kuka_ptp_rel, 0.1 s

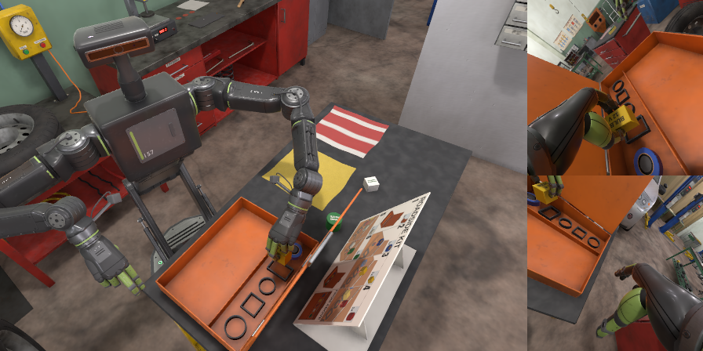R joints 81 80 -73 135 -112 71 -132, 400 -272 169, -1 0 -100, 99 16 -1, 96, tips 15 -12 123, 23 106 124, 6 106 125, -10 40 66, -21 39 60. L joints 92 39 -103 79 130 -41 -59, 572 105 103, 13 -15 -98, -23 96 -18, 29, tips 15 -25 124, 24 -69 125, 6 -69 125, -10 -43 56, -22 -42 51. Torso joints 396. Base. Camera 942 -190 932, -56 39 -73, 62 79 -5

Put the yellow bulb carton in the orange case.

L: PTP_REL {A1 0.14, A2 -0.23, A3 -0.30, A4 -0.05, A5 -0.44, A6 0.62, A7 0.75}
L: GRIP(14.6)
